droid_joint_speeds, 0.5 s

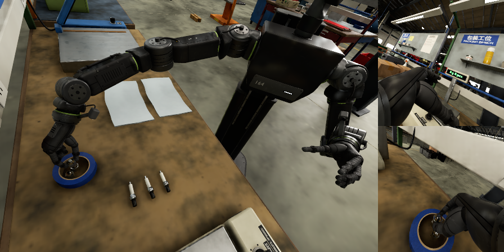R joints 71 55 -72 36 106 -47 -9, 634 -541 64, 10 30 -95, 96 -28 1, 7, tips 13 27 104, 13 55 105, 5 38 53, -9 35 47, -18 35 43. L joints 11 29 -17 138 17 -39 83, 485 73 263, 45 -88 -19, -85 -35 -41, 81, tips 13 10 103, 18 -89 104, 3 -89 105, -11 -90 102, -24 -88 86. Torso joints 689. Camera 809 -220 549, -69 -8 -72, -30 94 19

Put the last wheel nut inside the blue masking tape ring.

[-0.09, -0.25, 0.17, -0.42, 0.16, -0.08, -0.55, 1.00, 0.000, 0.000, 0.000, 0.000, 0.000, 0.000, 0.000, 0.000, 0.000, 0.000, 0.000, 0.000, 0.000, 0.000, 0.000, 0.00, 0.00, 0.00, 0.00, 0.00, 0.00, 0.00, 0.00, 0.000, 0.000, 0.000, 0.000, 0.000, 0.000, 0.000, 0.000, 0.000, 0.000, 0.000, 0.000, 0.000, 0.000, 0.000, 0.000]
